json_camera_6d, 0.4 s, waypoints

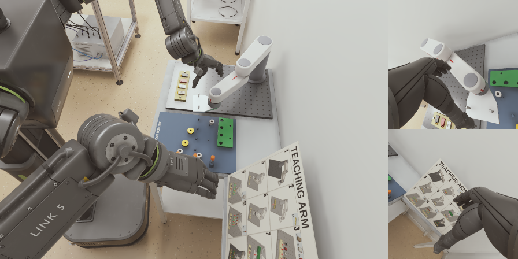R -17 103 478, -1 57 82, 100 -3 4, 81, tips 13 -10 103, 18 89 104, 3 90 105, -11 90 102, -24 88 86. L 47 -170 849, -3 58 81, -83 44 -34, 81, tips 13 17 100, 18 -96 100, 4 -97 101, -10 -97 98, -23 -92 83. Base. Camera 807, 2 -57 -82
{"right": {"position": [-0.017, 0.103, 0.478], "rotation": [-0.052, -0.821, 0.568, 0.999, -0.035, 0.041], "gripper": 0.081, "thumb": [0.013, -0.010, 0.103], "index": [0.018, 0.089, 0.104], "middle": [0.003, 0.090, 0.105], "ring": [-0.011, 0.090, 0.102], "little": [-0.024, 0.088, 0.086]}, "left": {"position": [0.047, -0.170, 0.849], "rotation": [0.559, 0.683, -0.470, -0.829, 0.442, -0.343], "gripper": 0.081, "thumb": [0.013, 0.017, 0.100], "index": [0.018, -0.096, 0.100], "middle": [0.004, -0.097, 0.101], "ring": [-0.010, -0.097, 0.098], "little": [-0.023, -0.092, 0.083]}, "base": [0.000, 0.000, 0.000]}

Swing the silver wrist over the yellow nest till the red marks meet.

{"right": {"position": [-0.017, 0.104, 0.477], "rotation": [-0.052, -0.821, 0.569, 0.998, -0.029, 0.050], "gripper": 0.081, "thumb": [0.013, -0.010, 0.103], "index": [0.018, 0.089, 0.104], "middle": [0.003, 0.090, 0.105], "ring": [-0.011, 0.090, 0.102], "little": [-0.024, 0.088, 0.086]}, "left": {"position": [0.025, -0.136, 0.898], "rotation": [0.948, 0.274, -0.160, -0.316, 0.774, -0.549], "gripper": 0.081, "thumb": [0.013, 0.017, 0.100], "index": [0.018, -0.094, 0.101], "middle": [0.004, -0.096, 0.101], "ring": [-0.010, -0.097, 0.099], "little": [-0.024, -0.094, 0.081]}, "base": [0.000, 0.000, 0.001]}
